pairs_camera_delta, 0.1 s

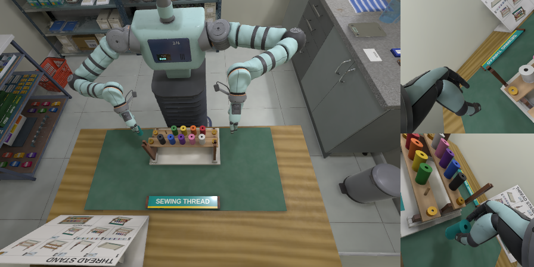R -312 -22 892, 4 47 88, 45 78 -44, 13, tips 13 20 104, 13 55 105, 6 37 53. L 129 -31 745, 5 47 88, 1 -88 47, 25, tips 12 -13 104, 12 -65 105, 5 -36 62. Base. Camera 913, -5 -48 -88

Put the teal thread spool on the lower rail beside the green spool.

R: position x=+47 y=-13 z=-13 rotation rx=-0.4 ry=-1.1 rz=-2.8 grip=-13 thumb thumb_x=+1 thumb_y=+18 thumb_z=-5 index index_x=+2 index_y=-17 index_z=-5 middle middle_x=+0 middle_y=+0 middle_z=+0 | L: position x=+0 y=+0 z=+0 rotation rx=+0.0 ry=-0.1 rz=+0.1 grip=-1 thumb thumb_x=+0 thumb_y=+0 thumb_z=+0 middle middle_x=+0 middle_y=+0 middle_z=-1 | base forward=+0 left=+0 turn_left=+0.0
